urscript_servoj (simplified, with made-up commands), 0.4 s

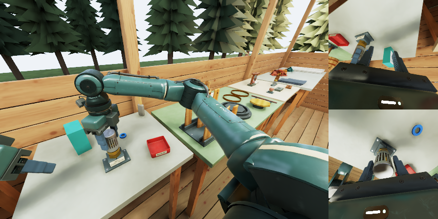R joints 96 23 -81 93 96 -101 -154, 458 -62 910, 0 0 -100, 71 -71 0, 54. L joints 117 49 -94 128 93 -72 48, 402 103 961, 40 -27 -88, 57 82 0, 53. Torso joints 253. Base. Camera 104 -52 1206, 71 -50 -50, -57 -82 0
right: servoj([1.6692, 0.4064, -1.4139, 1.6228, 1.6709, -1.7564, -2.6941])
right: rq_move(131)
left: servoj([2.0394, 0.8578, -1.6405, 2.2411, 1.6235, -1.2515, 0.8309])
left: rq_move(131)
set_torso([0.253])
set_base([0.000, 0.000, 0.0000])

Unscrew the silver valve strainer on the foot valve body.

right: servoj([1.7017, 0.4063, -1.4490, 1.6161, 1.7006, -1.7380, -1.8070])
left: servoj([2.0449, 0.8569, -1.6356, 2.2365, 1.6328, -1.2565, 0.8270])
set_torso([0.250])
